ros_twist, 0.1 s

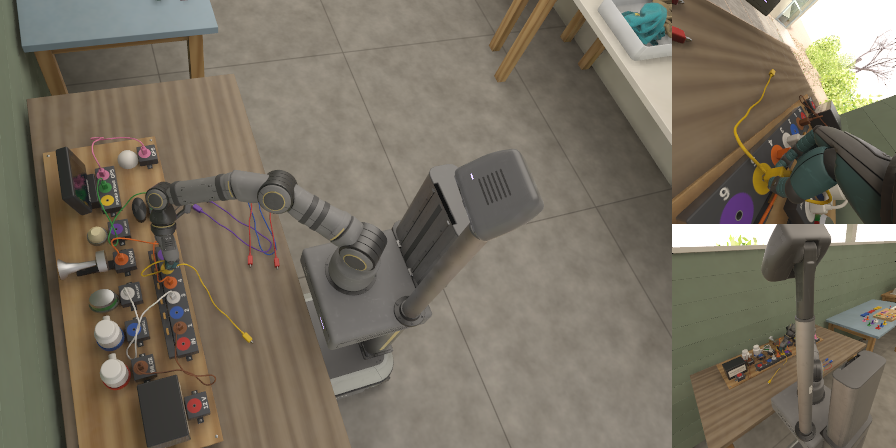R 541 -165 69, 22 2 -98, -8 100 0, 3, tips 11 28 104, 13 50 105, 5 38 52. Base. Camera 539 504 1556, -29 -40 -87, -93 31 17

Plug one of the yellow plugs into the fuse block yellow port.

twist: {linear: {x: 0.000, y: 0.000, z: 0.000}, angular: {x: 0.00, y: 0.00, z: 0.00}}
gripper: {position: 0.000}
thumb: {thumb_x: 0.000, thumb_y: 0.000, thumb_z: 0.000}
index: {index_x: 0.000, index_y: 0.000, index_z: 0.000}
middle: {middle_x: 0.000, middle_y: 0.000, middle_z: 0.000}
cmd_vel: {linear: {x: 0.000, y: 0.000}, angular: {z: 0.00}}
